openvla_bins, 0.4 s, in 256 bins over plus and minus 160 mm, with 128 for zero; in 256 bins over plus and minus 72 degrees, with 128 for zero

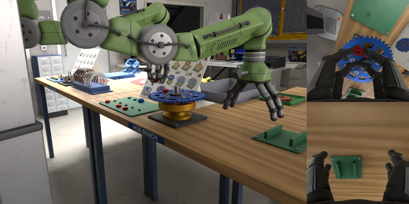R 299 26 761, 4 97 24, -60 -17 78, 126, tips 19 -81 143, 18 80 143, -18 81 143, -18 -81 143. L 21 -94 1023, 2 97 25, 51 -22 83, 20, tips 18 19 146, 18 -17 146, -18 -4 146, -18 7 146. Base. Camera 1183, -3 -97 -25

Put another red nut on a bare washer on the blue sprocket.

128 128 128 128 128 128 255 128 128 128 128 128 128 128 128 128 128 128 128 180 139 95 129 135 129 11 128 128 128 128 128 128 128 128 128 128 128 128 128 128 128
